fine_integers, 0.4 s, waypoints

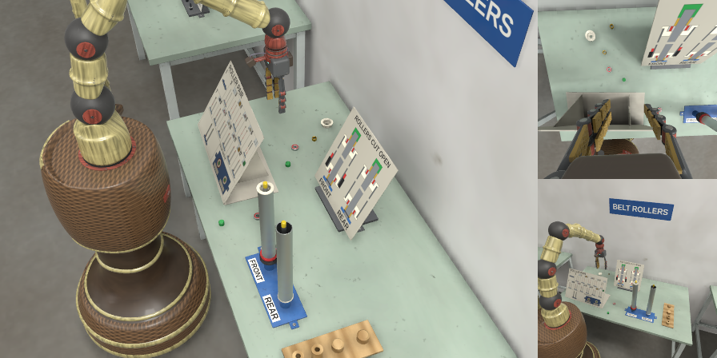R 558 178 319, 0 -1 -100, 48 -88 1, 66. Base. Camera 805 -1279 1539, -13 67 -73, 99 16 -3
55756,17760,31855,30360,7705,-28,6619,0,0,0

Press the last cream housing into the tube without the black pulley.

61420,29432,23311,30433,7742,140,6618,0,5,2
